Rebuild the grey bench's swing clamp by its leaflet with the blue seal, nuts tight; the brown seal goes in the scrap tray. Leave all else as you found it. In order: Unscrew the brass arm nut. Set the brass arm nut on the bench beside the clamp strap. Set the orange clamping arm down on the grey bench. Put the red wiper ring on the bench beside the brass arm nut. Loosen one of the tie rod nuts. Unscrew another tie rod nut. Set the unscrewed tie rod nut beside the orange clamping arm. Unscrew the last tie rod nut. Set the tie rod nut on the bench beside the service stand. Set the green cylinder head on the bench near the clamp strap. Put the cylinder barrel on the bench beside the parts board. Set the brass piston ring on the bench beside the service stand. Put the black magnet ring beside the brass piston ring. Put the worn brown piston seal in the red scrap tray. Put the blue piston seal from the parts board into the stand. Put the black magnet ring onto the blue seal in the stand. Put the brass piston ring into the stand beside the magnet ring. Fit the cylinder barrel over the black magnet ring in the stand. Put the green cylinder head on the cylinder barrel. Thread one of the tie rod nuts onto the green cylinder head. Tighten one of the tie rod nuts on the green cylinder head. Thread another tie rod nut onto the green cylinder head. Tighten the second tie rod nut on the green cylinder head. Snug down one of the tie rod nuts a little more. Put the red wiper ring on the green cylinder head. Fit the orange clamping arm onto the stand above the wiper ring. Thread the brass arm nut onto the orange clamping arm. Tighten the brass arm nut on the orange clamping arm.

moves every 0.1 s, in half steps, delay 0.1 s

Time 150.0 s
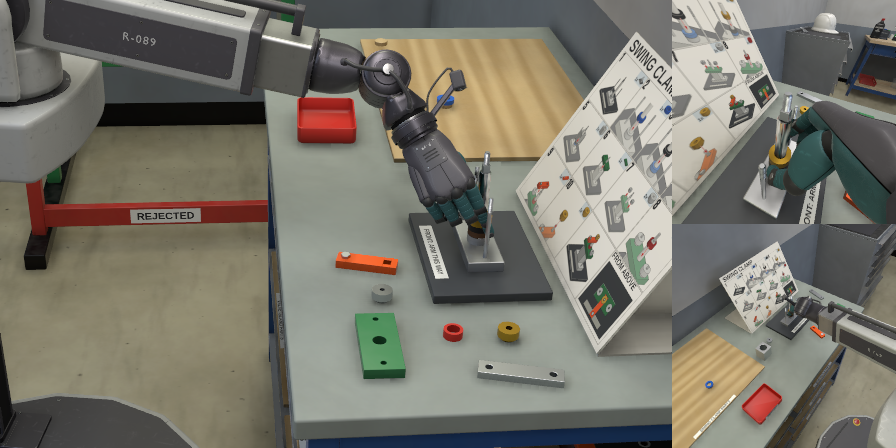C530 R551679572552585509517500401017t516524621i516576623m506536586r492531577l482532569e493634595

Rt500497501i499503500m500501502r499500501l500501502
Rt499491502i498512500l500501502
Rt499489502i498514500
Rt499491501i499509500l500500502
Rt500498500i500502500
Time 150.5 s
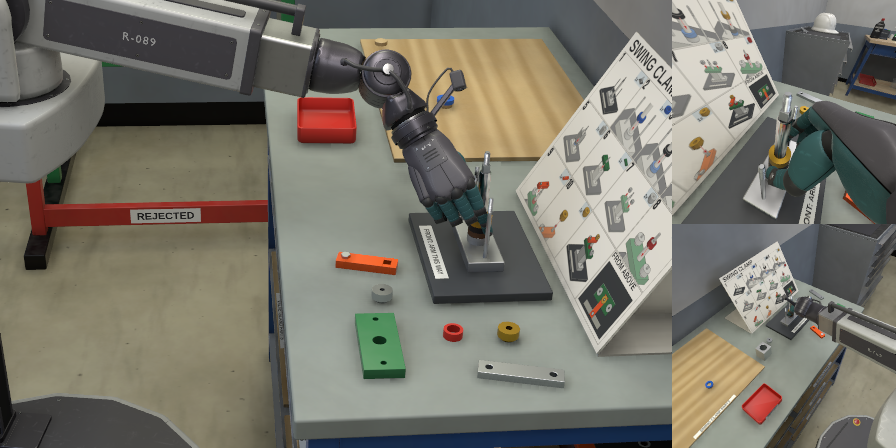C530 R551679572552585509517500401025t515517622i515577623m506536587r491531578l482532569e493634595

Rt500508499i500497500
Rt500512499i500493500
Rt500513500i500490500
Rt500503500i500489499
Rt501501499i501500500m500500499
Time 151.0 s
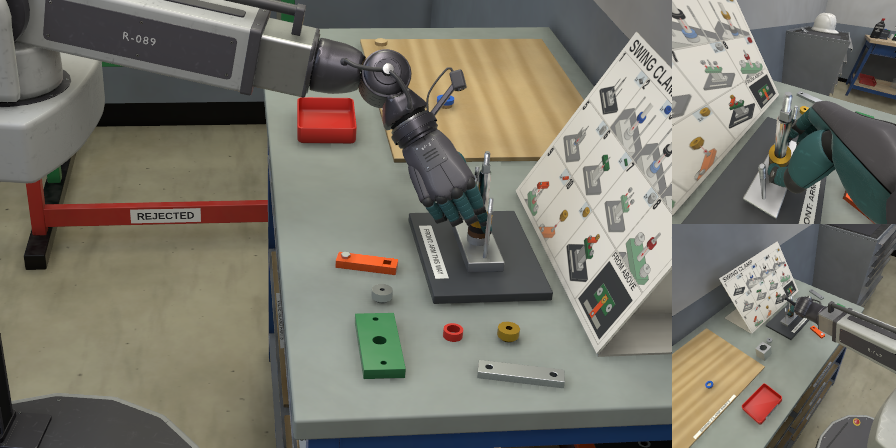C530 R551679572552585509517500401013t515525623i515568623m506536587r491531578l482532570e493634595

Rt501505498i501498500m500499497r501499497l501500499
Rt501511497i501494499m500498496r501499496l502499496
Rt501511497m500498496
Rt501514497i501490498m500498496r500499496l502499496
Rm500498496r500499496l501499496
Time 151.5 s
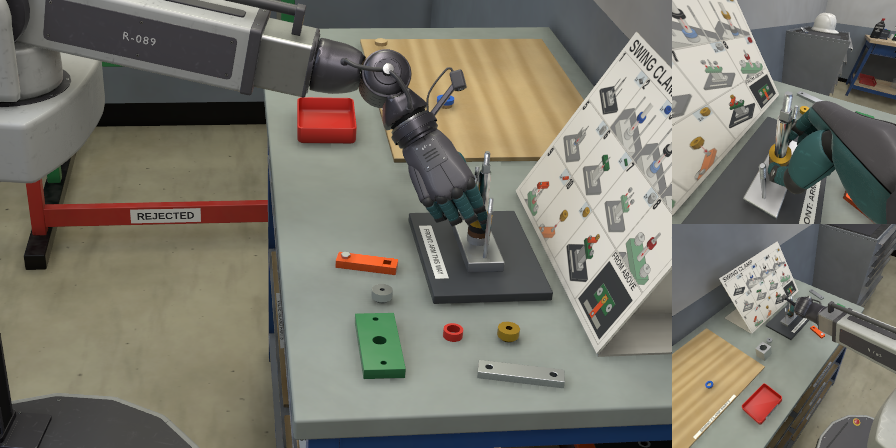C530 R551679572552585509517500401010t515525622i516566622m506534583r492530575l483531566e493634595

Rm500498496r500499496l501499496
Rm500499496r500499496l501499496
R500496497m501499496r500499496
R500488497m501499496r500499496l500500498
R501480498m500499496r500499496
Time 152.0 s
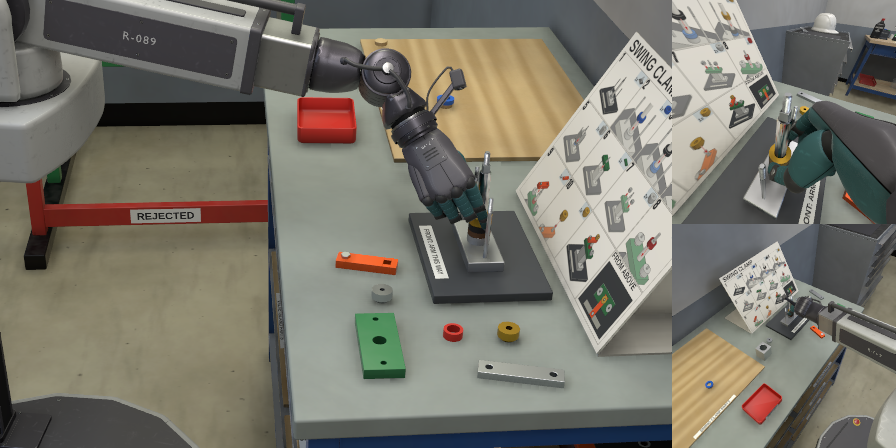C530 R551679572552585509517500401009t515525622i516566623m507533577r492529570l484529560e493634595

R501470498t501514496m500499496r500499496l500501499
R500460497
R500446497m500500497r500500496l500501499
R501434498
R503430497
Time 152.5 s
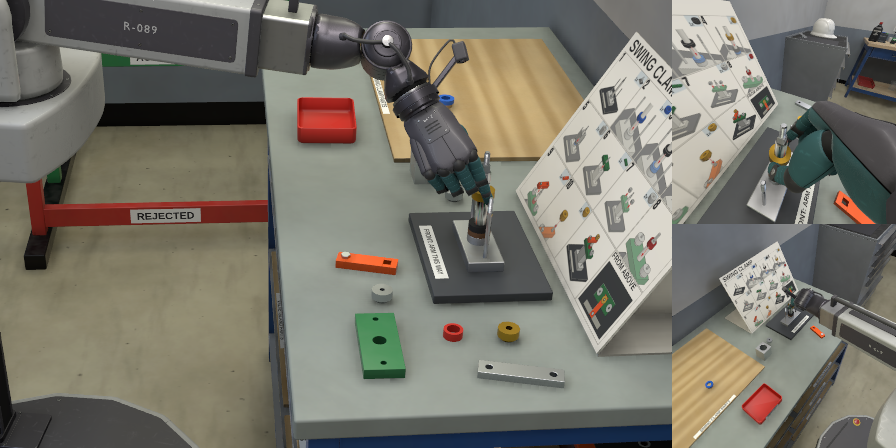C530 R551667572552585509517500401008t515526622i516566623m507532572r492528566l483530558e492626596

R501430496t501513496m500501498l500500499
R500432497
R501432498
R502434501r500501498
R495448506500506500500
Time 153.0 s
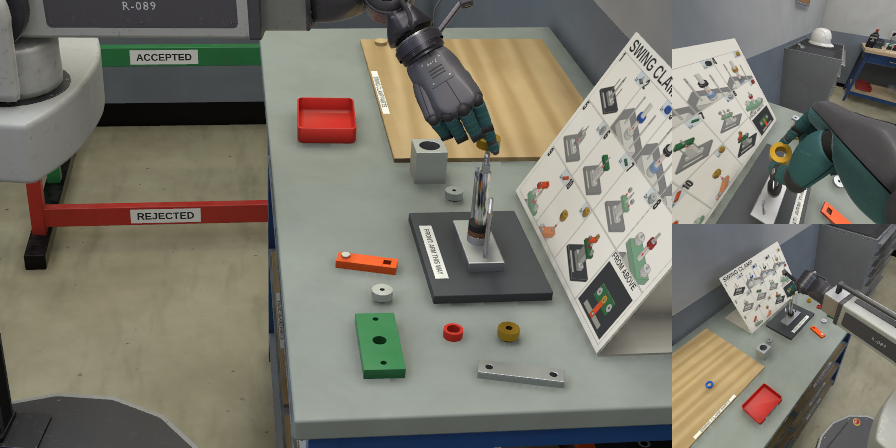C530 R551648572552585509517500401008t515527622i515567623m507533570r492528565l483531556e492610595

R483474517498514499500
R468504531500524497500
R455530543500534500500
R444548552502540501500
R439556559500546500500
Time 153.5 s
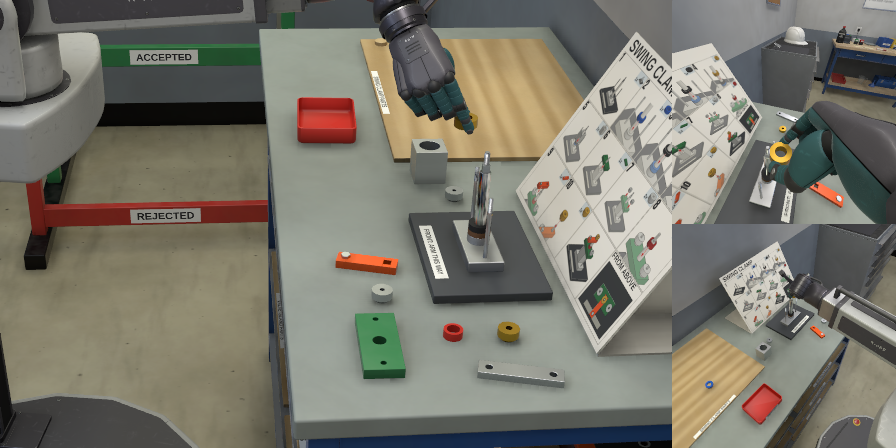C530 R542647579553585497495500400008t515527622i515567623m507533570r492529564l483531556e489607605

R436558559500548500500
R437558562502548501500
R439562559502546504500
R444572552500542503500
R454582545502536501500
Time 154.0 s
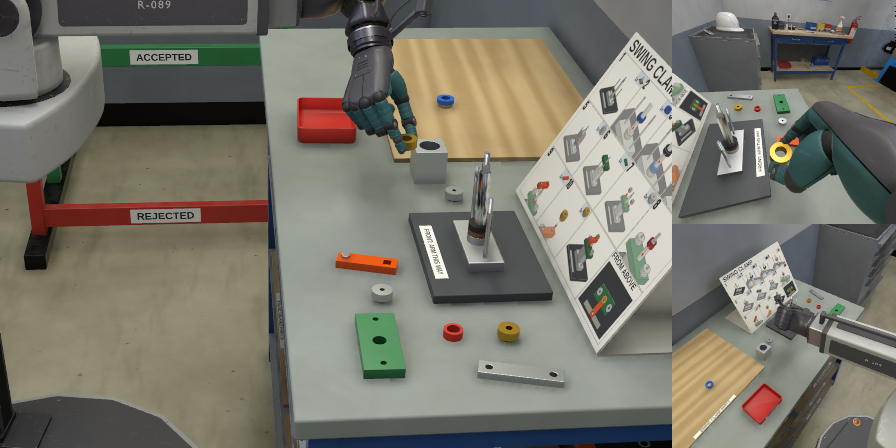C530 R522665596547584473450500413008t515527622i515567623m507533570r492529564l483531556e486623629

R464590535503528503500
R475594523502522504500
R484590513502514504500
R492574506503506503500
R499548502
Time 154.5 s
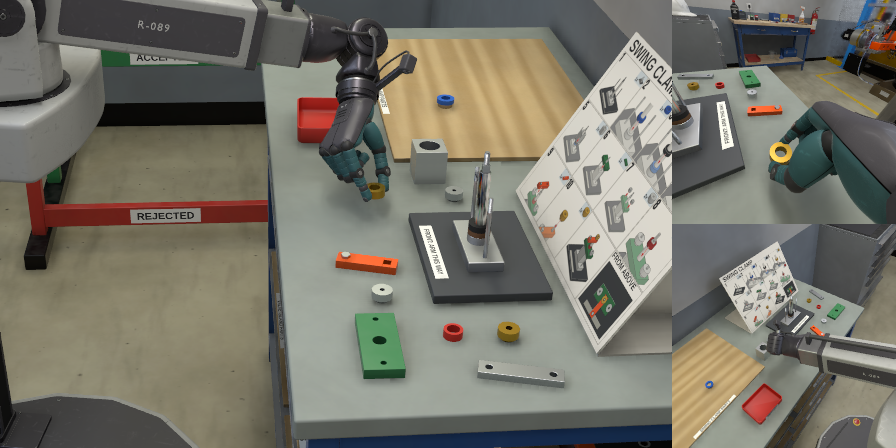C530 R515689602541585465436499424008t515527622i515567623m507533570r492529564l483531556e488642635

R501530498
R501520498
R501512498t500511497
hold
R500504497
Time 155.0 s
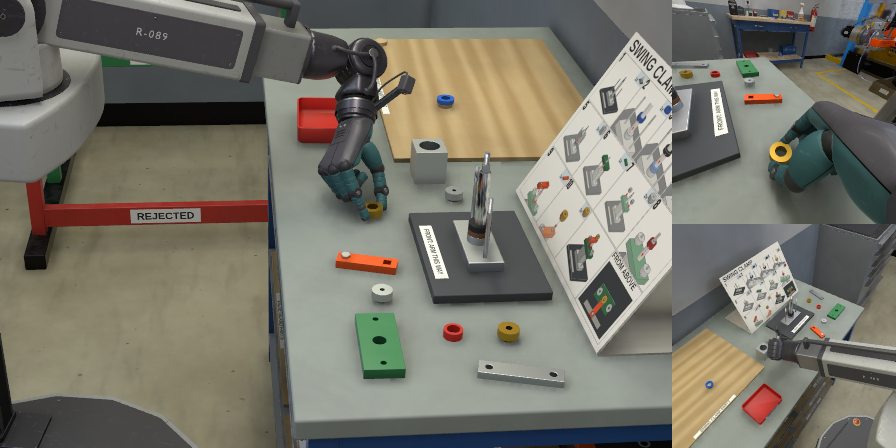C530 R515694602540585466436500424008t516527621i515567623m507533570r492529564l483531556e488646635

hold
hold
Rt499507499i501493499
Rt500501500i500499500
Rt500499500i500501500r500500501
R503502497r500500501
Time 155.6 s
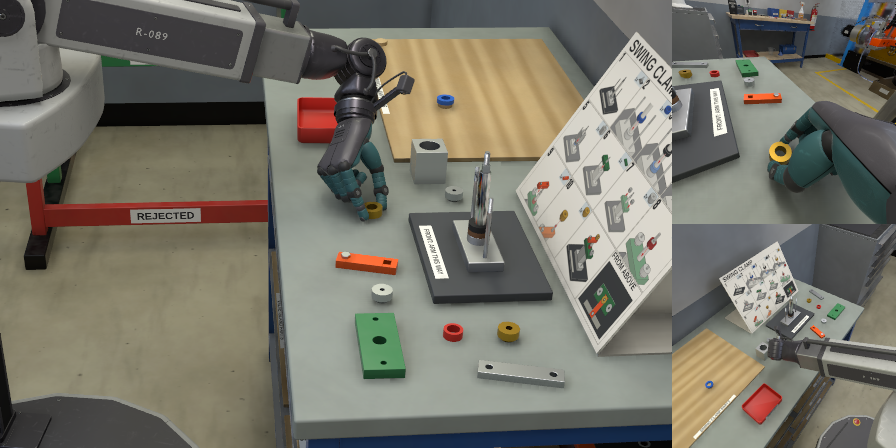C530 R515694602540585466436500424009t517527622i515569623m507533570r492529564l483531556e488646635

R503494497t499499500i500501500r500500499
R503484497t499498500r500500499
R503470497t500495500i500504500
R504460495500498500500t500494500i500505500m500501505r499501506l500501504
R512448484500492500500i500505500m500501510l500500505
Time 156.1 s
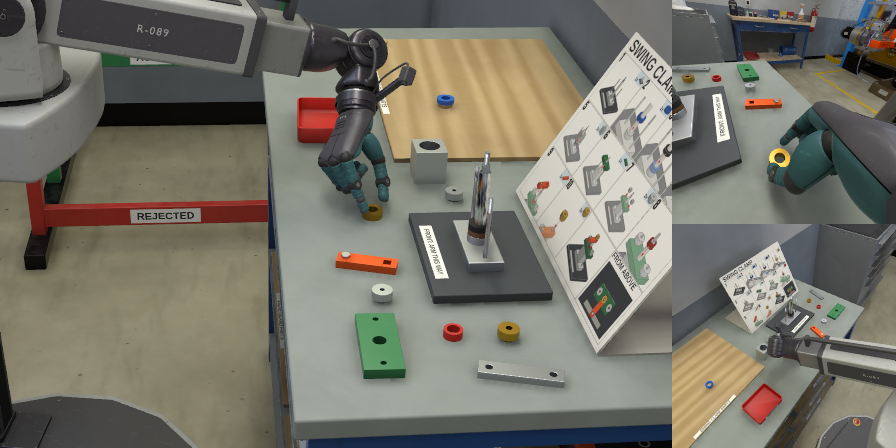C530 R515688602540585466436500423016t516522622i515572623m507533571r493529565l483531557e488641635

R523438467498484499500t499497500m500500510l500501510
R535436451498474499500m499502509r500500506l500500505
R542436441500468500500m499503505r500500505l500500506
R546436440500464500500i500501500m499503505r500500504l500500505
R548436441498462499500r500501503
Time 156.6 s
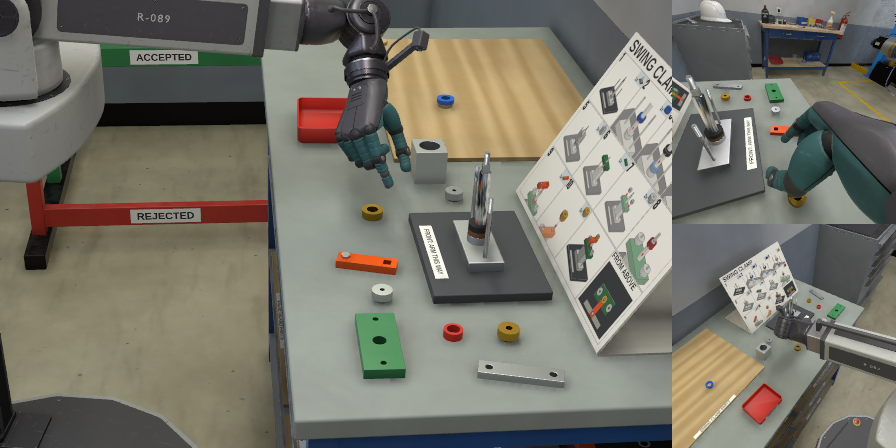C530 R524672591546585476454500411021t515519622i515575623m506535583r492529574l483531566e487629626

R552436442498462499500
R557436446498460499500m500500502r499501501l500501502
R560436451500458497500r499501501
R560438454500458497500
R556444459498462499500l500501502
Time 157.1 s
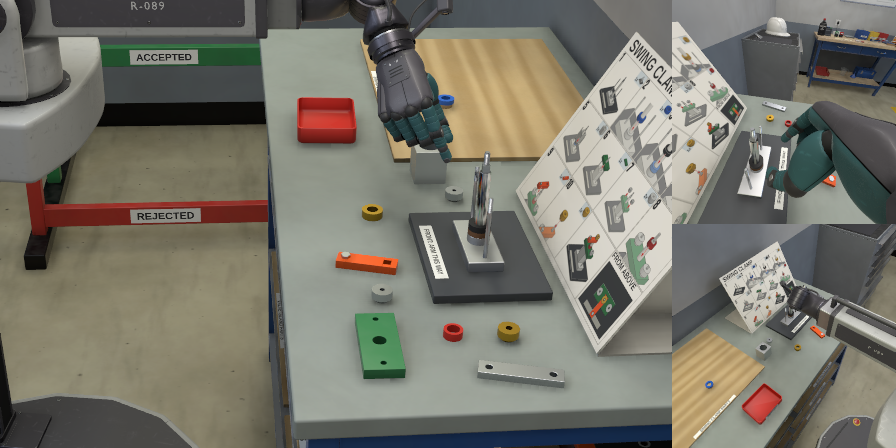C530 R541652577552585498494501400022t515519622i516576623m506536587r491531578l482531569e489612605

R551454465498466499500
R542478473500472497500
R530504481500480497500
R516518490
R507524498500496497500
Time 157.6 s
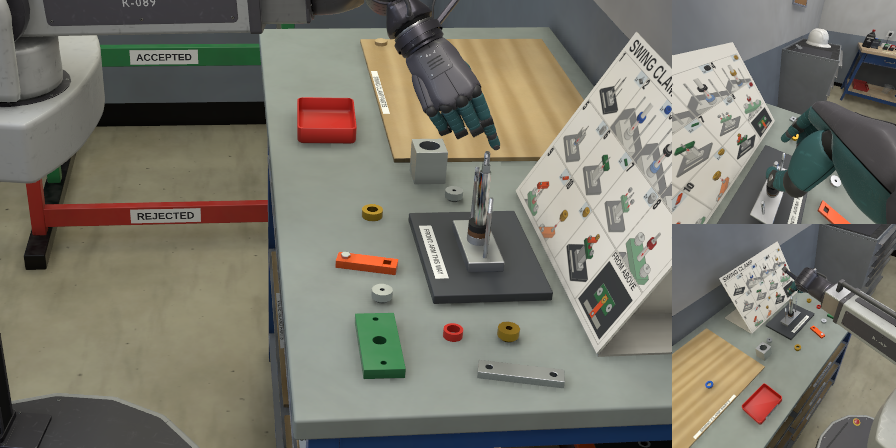C530 R550647571552585508516500401022t515519622i516576623m506536587r491531578l482532570e492608596

R503516500
R501506498500500500500
hold
R501500498
R501502498
R501512498
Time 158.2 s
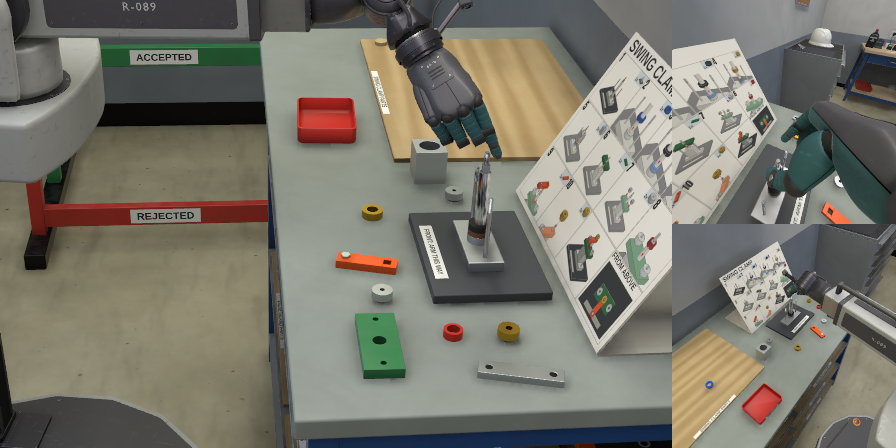C530 R551650571552585509517500401022t515519622i516576623m506536587r491531578l482532570e492611595

R503524500
R503542500
R501558498
R501564498
R501564498
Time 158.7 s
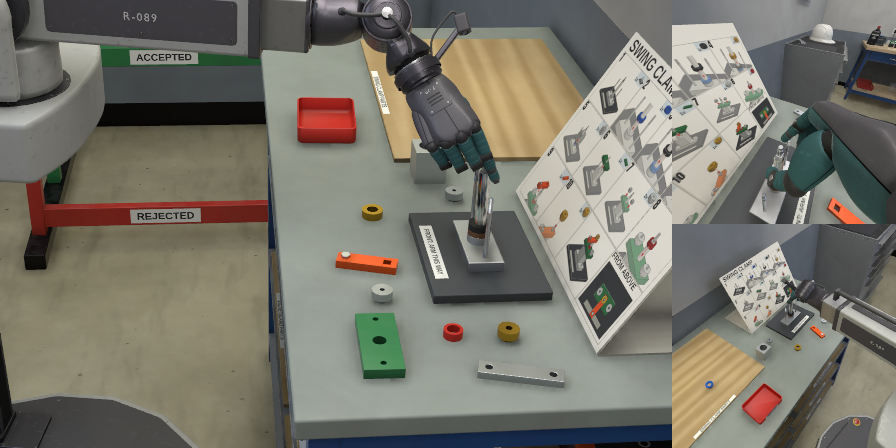C530 R551661572552585509517500401022t515519622i516576623m506536587r491531578l482532570e492618595

R501564498
R501564498
R500556500
R498546499
R501532498
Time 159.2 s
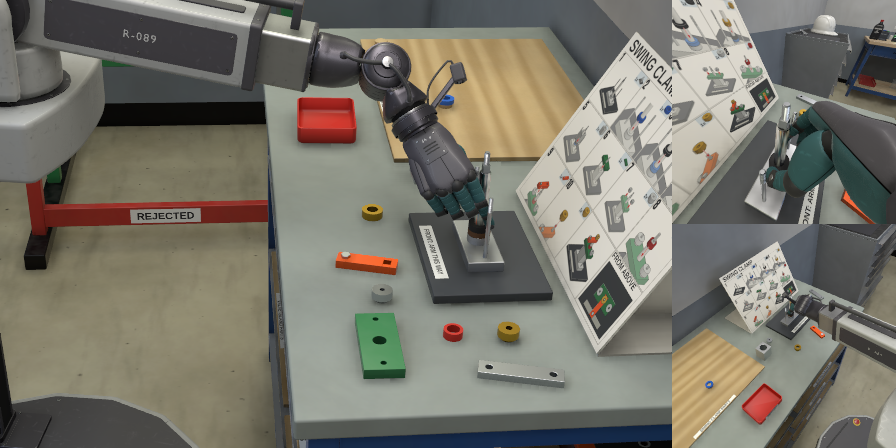C530 R551679572552585509517500401022t515519622i516576623m506536587r491531578l482532570e492634596

R501522498
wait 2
R501500498
hold
Rt500501500i500499500
Rt500504500i500495500
Rt500508500i500492500
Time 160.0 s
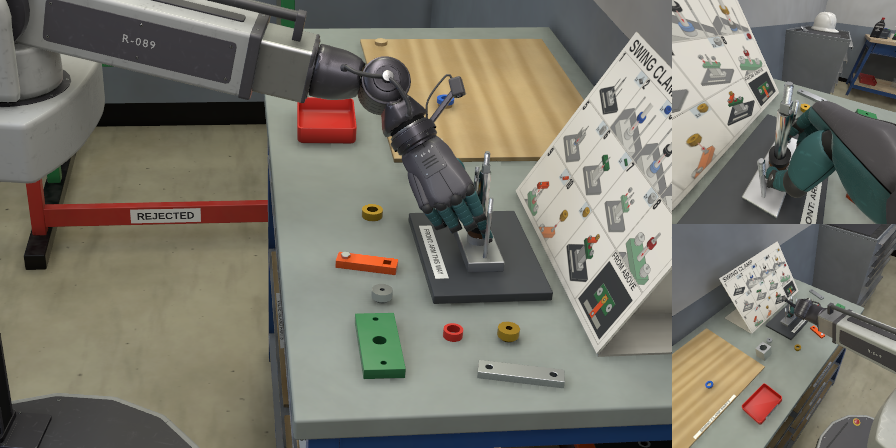C530 R551682572552585509517500401022t515519622i516576623m506536587r491531578l482532570e493636595

Rt500511500i500490499
Rt500505500i500496500
Rt500502499i500498500m500500499r500499498l501500499
Rt501506497i501495499m500498496r501499496l501500497
Rt501510497i501491498l502499496
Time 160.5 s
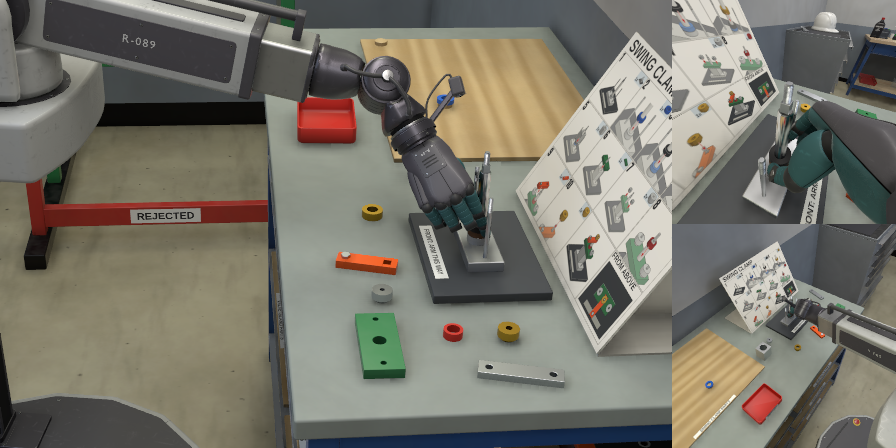C530 R551682572552585509517500401013t515524622i516568623m506536587r491531578l482532570e493636596

Rm500498496r500499496l502499496
Rt501513497i501490498m501498496r500499496l502499496
Rm501498496r500499496l501499496
R501492498m500499496r500499496l501499496
R501482498m500499496r500499496l501499496
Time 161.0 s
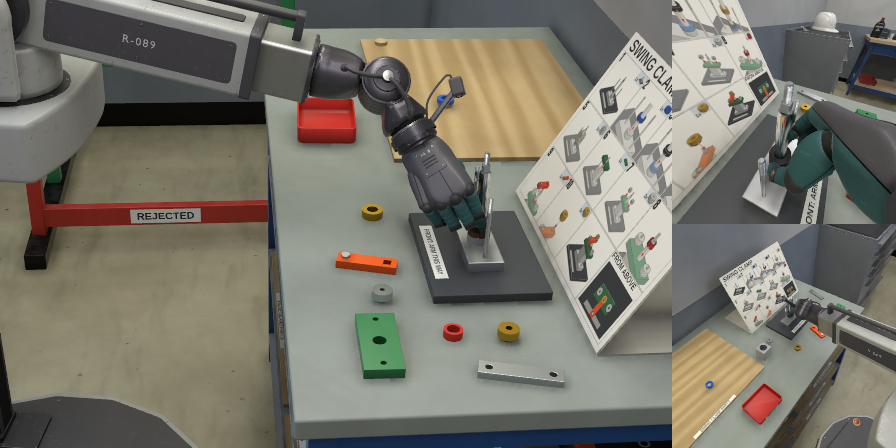C530 R551682572552585509517500401010t516525622i516565622m507533581r492530573l484530563e493636595

R500472497m500499496r500499496
R500464497m500499496r500499496l500500498
R501450498m500499496r500499496l500501499
R501436498
R501430498m500500497r500500496l500501499
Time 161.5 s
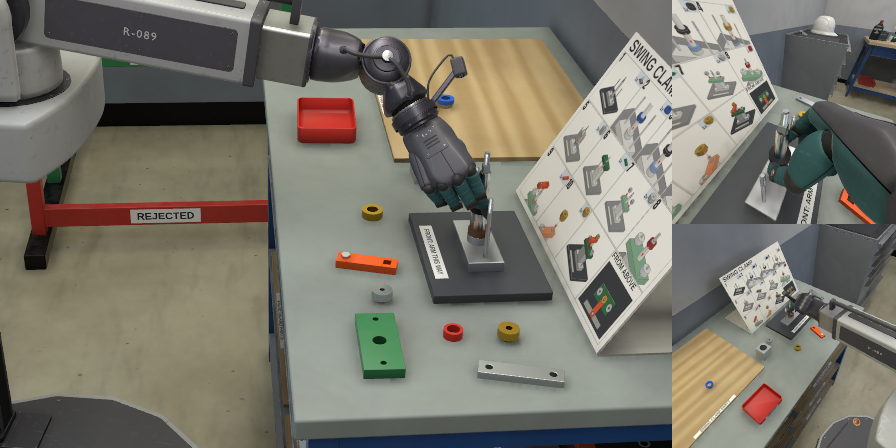C530 R551671572552585509517500401009t516525622i516565622m507532574r492528568l484530558e492626596

R501430498
R503430497
R503432497t500512497m500501498r500500497
R501432498
R499436502500502500500
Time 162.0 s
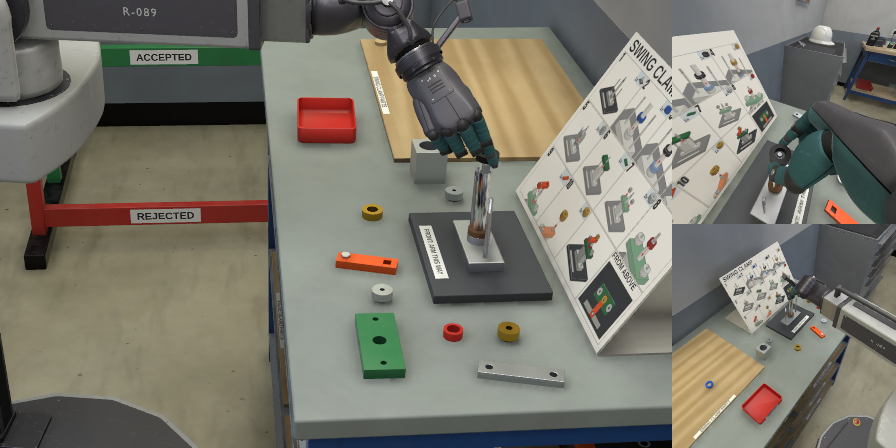C530 R551653571552585509517500401009t516525622i516566623m507532572r492528565l483531557e492613595

R489456509500506500500
R480482520500512500500
R464514533500522500500
R452540543500530500500
R443554551500536500500
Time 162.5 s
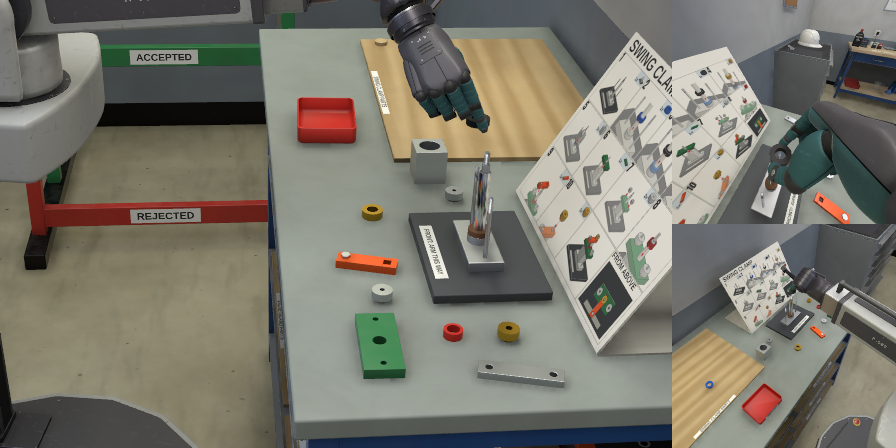C530 R544646577553585502504500400009t515525622i516566623m507533570r492528565l483531557e488608605

R439560556500538500500
R436562559500538500500
R436562559502540501500
R436562556503540503500
R438562557502538504500
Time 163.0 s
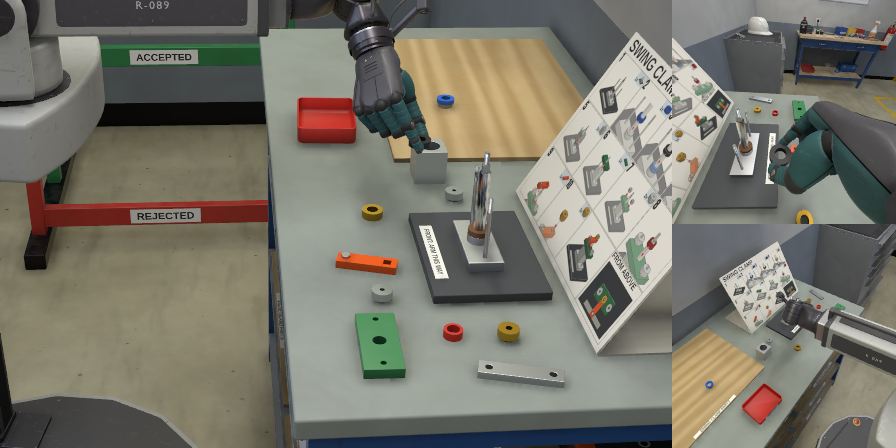C530 R526662592551584483467500405009t515525622i516566623m507533570r492528565l483531557e482622625

R438562557500538503500
R440564554502538501500
R451568545503532503500
R464568533502524504500
R482554518502514504500
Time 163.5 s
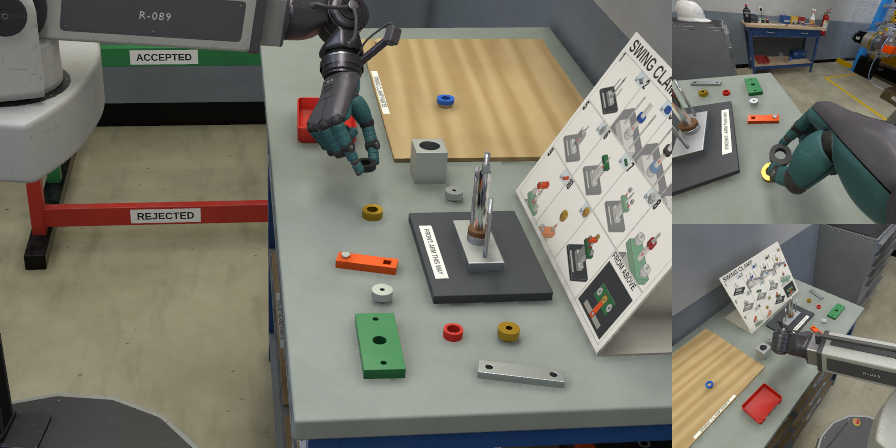C530 R510679606543584467439500421009t515525622i516566623m507533570r492528565l483531557e480636638

R493536505
R500520500
hold
hold
hold
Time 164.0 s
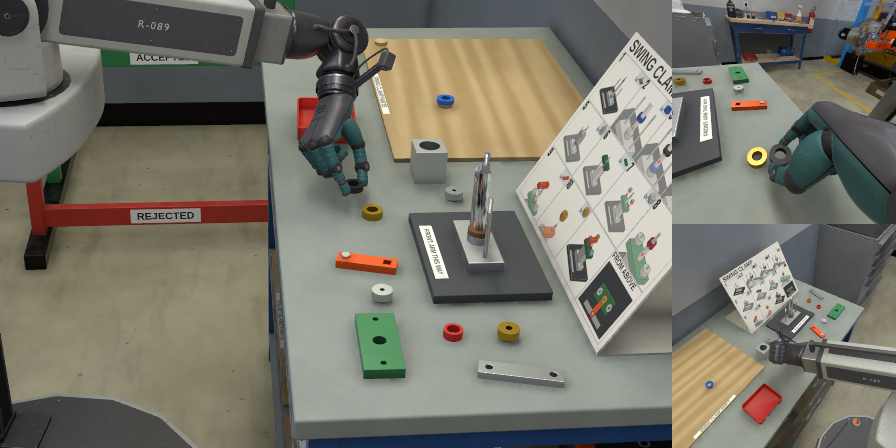C530 R508686608540585466436499424009t515525622i516566623m507533570r492528565l483531557e481640639

R508500491
R517502483t502512497m500500499r500501498
R525506477
R531508474
R527514478501500498500
